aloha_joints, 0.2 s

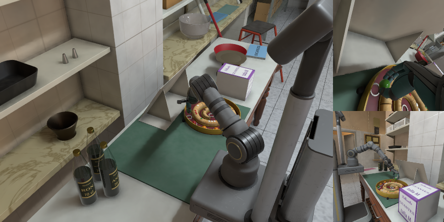R joints 24 60 -28 81 47 11 -15, 462 -414 70, 0 0 -100, 49 -87 0, 20, tips 12 23 104, 20 55 106, 5 55 105. Torso joints 580. Base. Camera -59 763 1045, 39 -69 -61, -87 -49 0
[0.424, 1.045, -0.495, 1.419, 0.814, 0.185, -0.265, 0.24, 0.012, 0.023, 0.104, 0.020, 0.055, 0.106, 0.005, 0.055, 0.105, 0.580, 0.000, 0.000, 0.000]

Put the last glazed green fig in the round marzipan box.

[0.448, 1.089, -0.458, 1.400, 0.820, 0.142, -0.276, 0.06, 0.013, 0.030, 0.102, 0.020, 0.051, 0.104, 0.005, 0.052, 0.104, 0.580, 0.000, 0.000, 0.000]
